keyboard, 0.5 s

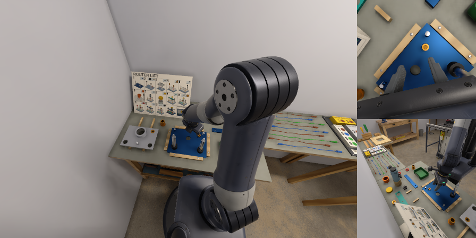R 94 621 392, 17 97 20, 76 0 -65, 49. Base. Head 9 52. Camera 707, 0 79 62, 100 0 0

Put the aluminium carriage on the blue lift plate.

> a130 r32 w7 k3 e16 j3 z49
